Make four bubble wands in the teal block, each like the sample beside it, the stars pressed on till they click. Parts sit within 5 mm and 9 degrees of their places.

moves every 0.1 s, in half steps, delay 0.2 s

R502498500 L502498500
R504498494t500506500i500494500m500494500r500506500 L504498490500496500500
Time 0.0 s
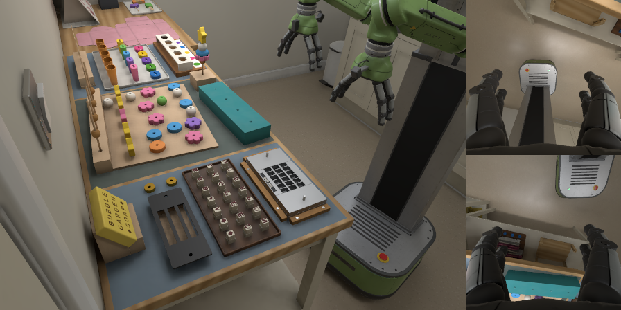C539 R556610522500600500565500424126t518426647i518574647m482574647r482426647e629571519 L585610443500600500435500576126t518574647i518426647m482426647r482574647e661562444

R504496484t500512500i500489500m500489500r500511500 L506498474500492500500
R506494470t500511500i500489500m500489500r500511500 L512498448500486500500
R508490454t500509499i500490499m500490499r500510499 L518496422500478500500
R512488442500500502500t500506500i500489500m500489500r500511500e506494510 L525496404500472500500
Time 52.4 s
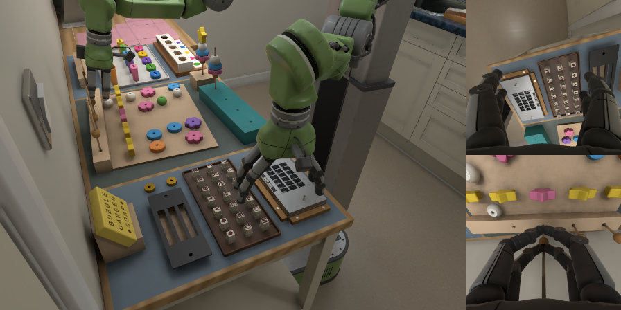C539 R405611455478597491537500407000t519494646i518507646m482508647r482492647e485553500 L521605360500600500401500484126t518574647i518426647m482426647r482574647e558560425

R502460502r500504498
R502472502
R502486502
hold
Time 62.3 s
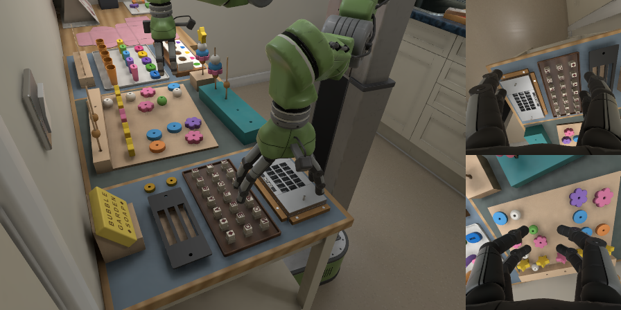C539 R449604483502600499520499402044t519470647i518530647m482530646r482470646e514555520 L521605360500600500401500484126t518574647i518426647m482426647r482574647e558560425

R462536500500462502500
R462538500498462502500
R464540501498462502500
R464540501498462502500
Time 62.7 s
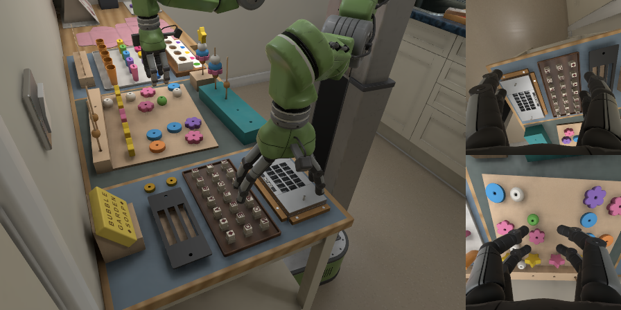C539 R440612482502600500546499411044t519470647i518530647m482530646r482470646e507556517 L521605360500600500401500484126t518574647i518426647m482426647r482574647e558560425

R465538501500462502500
R472530500500470502500
R482522501500478502500
R491512503
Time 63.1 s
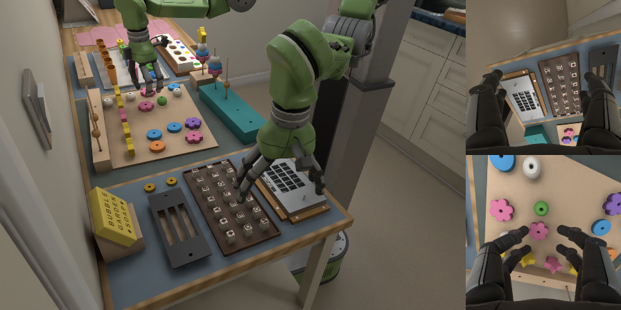C539 R432621482502600499570498428044t519470647i518530647m482530646r482470646e501557515 L521605360500600500401500484126t518574647i518426647m482426647r482574647e558560425

hold
R502498502500500500500
hold
hold
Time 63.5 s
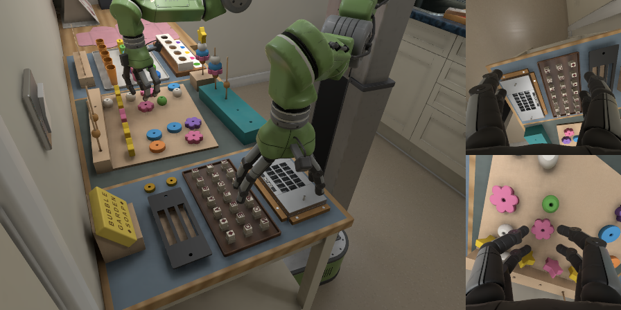C539 R429624482502600500576499435044t519470647i518530647m482530646r482470646e498557514 L521605360500600500401500484126t518574647i518426647m482426647r482574647e558560425

R502516500498500500500
R502532500
R502542502
R500540502
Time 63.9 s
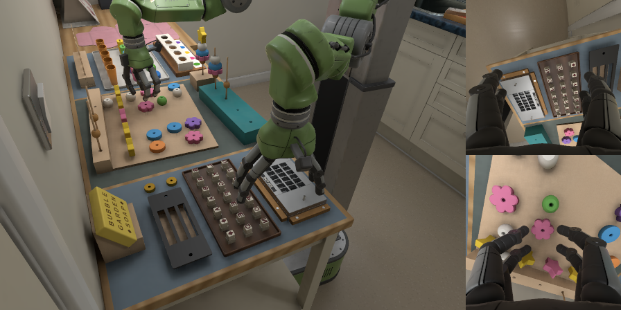C539 R429625482502600499576498436044t519470647i518530647m482530646r482470646e498558514 L521605360500600500401500484126t518574647i518426647m482426647r482574647e558560425

R502534502
R502524502
R502512500
hold
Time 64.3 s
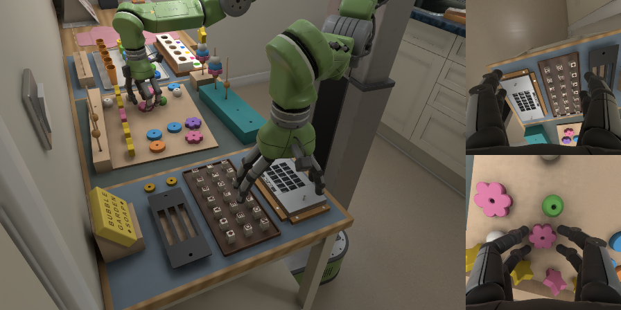C539 R429634482502600499576498436044t519470647i518530647m482530646r482470646e497560514 L521605360500600500401500484126t518574647i518426647m482426647r482574647e558560425

hold
hold
R502500502
Rt500503500i500497500m500497500r500503500
R502500502t500505500i500495500m500495500r500505500
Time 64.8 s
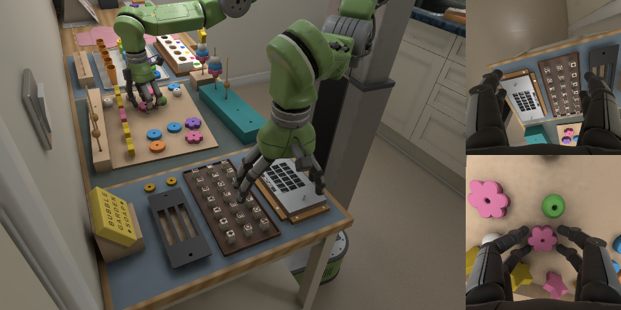C539 R429635482502600499576498436044t519470647i518530647m482530646r482470646e497561514 L521605360500600500401500484126t518574647i518426647m482426647r482574647e558560425

R502502502t500505500i500495500
Rt500505500i500495500m500495500r500505500
Rt500505500i500495500m500495500r500505500
Rt500505500i500495500m500495500
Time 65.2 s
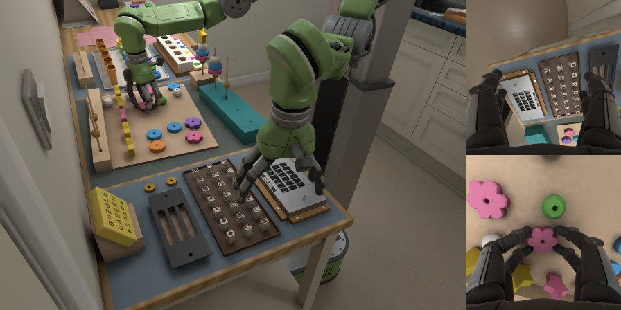C539 R429636482502600499576498436035t519475647i518525647m482526646r482474646e497561514 L521605360500600500401500484126t518574647i518426647m482426647r482574647e558560425

Rt500502499i500498499m500498499r500502499
Rt500505498i500492498m500493498r500507498
R502496502t500508497i500489496m500490497r500510497
R502478502t500507498
R506458503500502500500i500490497e506484503
R518450503500514500500e517484507
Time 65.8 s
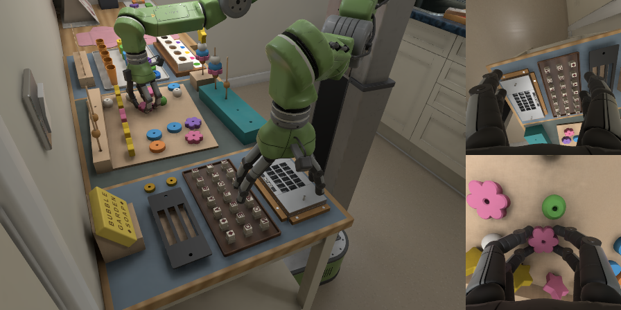C539 R429636482502600499576498436029t519478646i518523647m482523646r482477646e497561514 L521605360500600500401500484126t518574647i518426647m482426647r482574647e558560425

R532450503498526500500
R540452504498534500500
R544454505498538500500
R544456503498540500500
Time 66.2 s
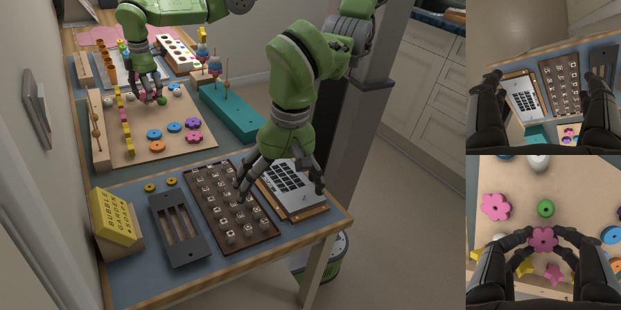C539 R432626482502600498570498428029t519478646i518522646m482523646r482477646e502559515 L521605360500600500401500484126t518574647i518426647m482426647r482574647e558560425

R544456503498540500500
R544456505498538500500
R546456505498538498500
R546456505496540497500
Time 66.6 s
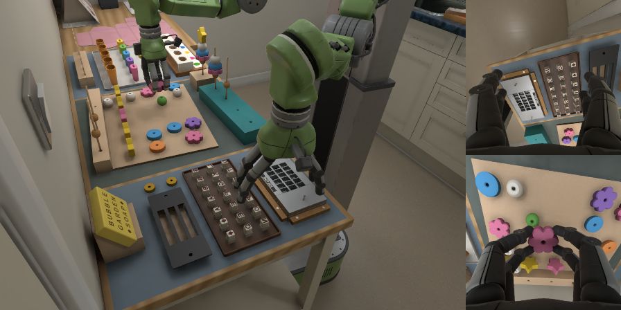C539 R441617483500600496547497412029t519478646i518522646m482523646r482477646e511559519 L521605360500600500401500484126t518574647i518426647m482426647r482574647e558560425

R546456503496540499500
R546456505498538500500
R546456505498538498500
R544456503498540498500
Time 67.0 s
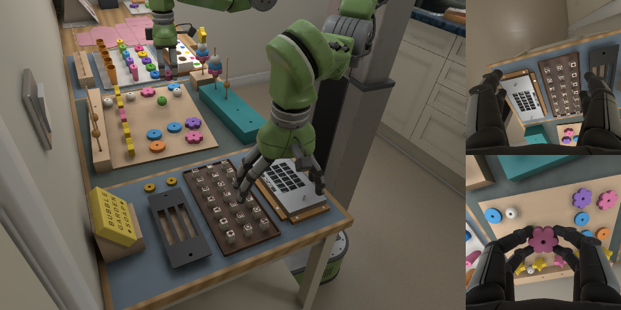C539 R451607483499600494519494402029t519478646i518522646m482523646r482477646e519558523 L521605360500600500401500484126t518574647i518426647m482426647r482574647e558560425

R544456503498540500500
R544458505498538500500
R546458505498538498500
R546456505498538498500
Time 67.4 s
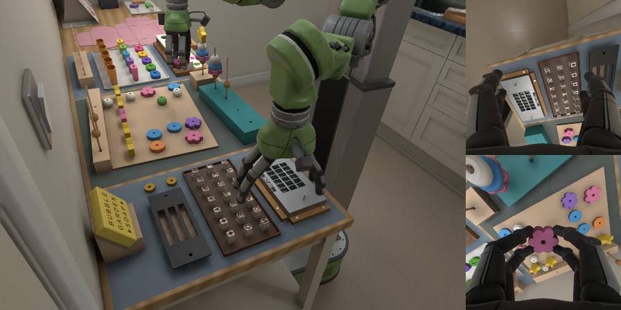C539 R460598484497600493490493401029t519478646i518522646m482523646r482477646e526557526 L521605360500600500401500484126t518574647i518426647m482426647r482574647e558560425

R546456505498538500500
R546462503498538500500
R548468503498540498500
R548476503498540498500
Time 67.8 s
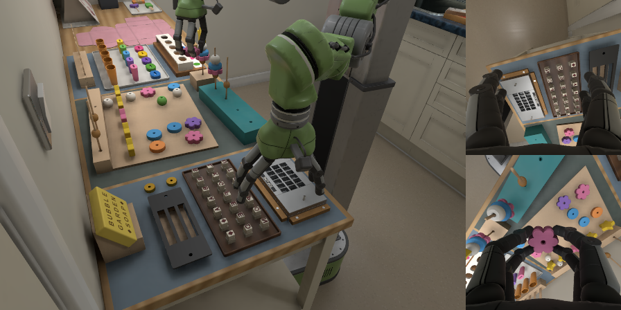C539 R469589485495600493463491408029t519478646i518522646m482523646r482477646e532554530 L521605360500600500401500484126t518574647i518426647m482426647r482574647e558560425

R548486503498538498500
R548496505501538494500
R550506505505538493500
R550516503505538493500
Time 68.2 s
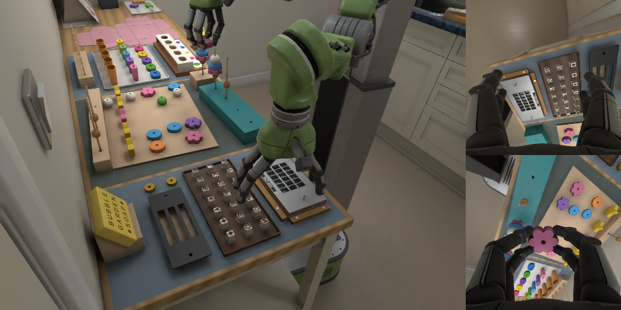C539 R479583485493599493438490423029t519478646i518522646m482523646r482477646e537554534 L521605360500600500401500484126t518574647i518426647m482426647r482574647e558560425

R550522503503536492500
R542522504503528492500
R530516502503520494500
R516508502
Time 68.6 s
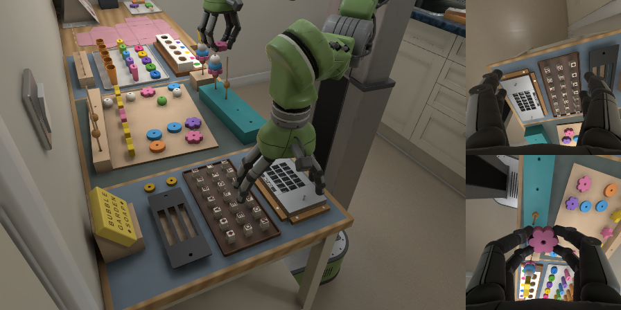C539 R490586486497600497418495443029t519478646i518522646m482523646r482477646e540555539 L521605360500600500401500484126t518574647i518426647m482426647r482574647e558560425

R506502501500504498500
hold
hold
R502502498500498500500
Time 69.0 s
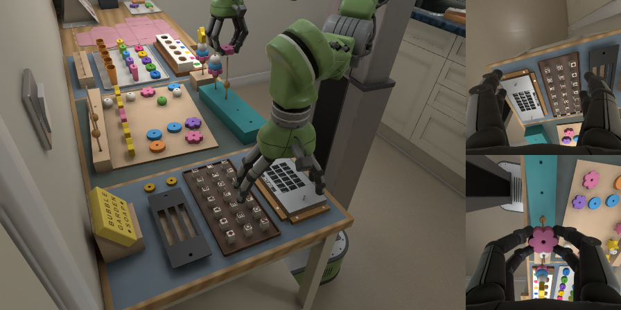C539 R494588486499600499413498451029t519478646i518522646m482523646r482477646e541555541 L521605360500600500401500484126t518574647i518426647m482426647r482574647e558560425

R505504495
R507506491
R507506491498500502500
R505510495
